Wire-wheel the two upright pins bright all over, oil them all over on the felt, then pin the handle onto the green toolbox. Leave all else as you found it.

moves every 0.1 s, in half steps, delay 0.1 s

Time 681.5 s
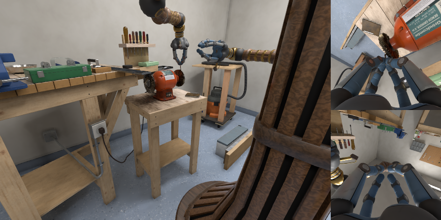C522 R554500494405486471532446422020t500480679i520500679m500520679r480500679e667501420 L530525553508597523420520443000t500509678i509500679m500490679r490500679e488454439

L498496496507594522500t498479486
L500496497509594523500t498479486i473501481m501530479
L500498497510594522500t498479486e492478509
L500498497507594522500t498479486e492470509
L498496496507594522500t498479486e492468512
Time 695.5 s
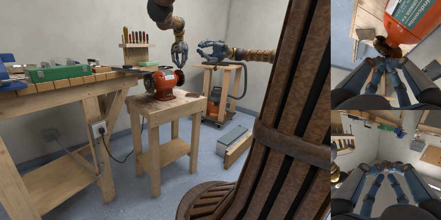C522 R554500494405486471532446422020t500480679i520500679m500520679r480500679e667501420 L531531555509597523411518458000t500509678i509500679m500490679r490500679e496459438

L500498494493404478500t497480487
L498496499493404478500t497480487
L498498499491406477500t497480487
L500498497490406478500t497480487
L498498496491404479500t497480486
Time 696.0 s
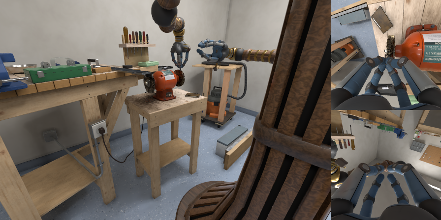C522 R554500494405486471532446422020t500480679i520500679m500520679r480500679e667501420 L531531555509597523485524404000t500509678i509500679m500490679r490500679e500463436

L498498496491404479500t497480486
L500498494493406478500t497480486e516508500
L501498496493406478500t497480487
L497498497493404478500t497480487
L497498497491404479500t497480487
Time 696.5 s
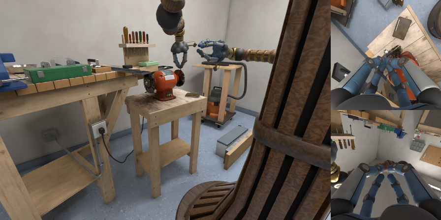C522 R554500494405486471532446422020t500480679i520500679m500520679r480500679e667501420 L531531555509597523572509431000t500509678i509500679m500490679r490500679e505466436

L501498496491406479500t497480486m500530478
L501498496493406478500t497480486
L500498497493404478500t497480486e517502501
L500498497491404479500t497480487r527500482
L500498497491406479500t497480487
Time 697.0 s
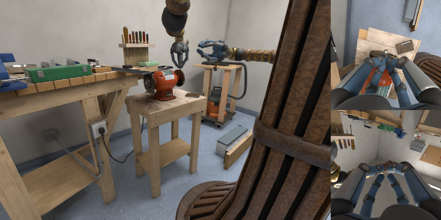C522 R554500494405486471532446422020t500480679i520500679m500520679r480500679e667501420 L530531555509597523598487516000t500509678i509500679m500490679r490500679e511469435

L501498496493406478500t497480487
L501498496493404478500t497480487
L498498496493420484500t497480486
L500496497496458492500t497480486
Lt497480487
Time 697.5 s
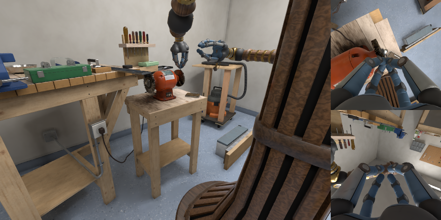C522 R554500494405486471532446422020t500480679i520500679m500520679r480500679e667501420 L531531555509597523551476582000t500509678i509500679m500490679r490500679e517470434

Lt497481488i474501482m501529480r525500483
Lt497486491i481501488m501523485r519500488
Lt497486491
Lt497485491
Lt497485491
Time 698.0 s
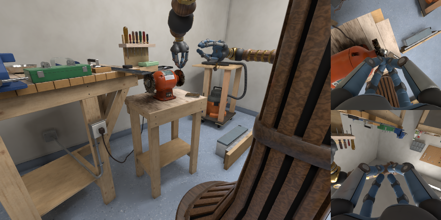C522 R554500494405486471532446422020t500480679i520500679m500520679r480500679e667501420 L531531555509597523550476583000t500510678i509500679m500490679r490500679e517470434

L498496496t497485491
L498488493t497485491
L496480492t497485491m500522485
L496476492t497485491
L499480492500508503500t497485491e489494504
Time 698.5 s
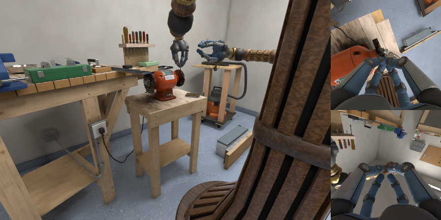C522 R554500494405486471532446422020t500480679i520500679m500520679r480500679e667501420 L530528554509597523550476583000t500510678i509500679m500490679r490500679e517471434

L500488494504544511500t497485491
L497496497507580519500t497485491
L500498497509594521500t497483489i478500485m500525483r522501486
L498496496507594522500t497481487i474500482m500528480r525501483
L500496497507594522500t497479486i472500480m500530478r527500481
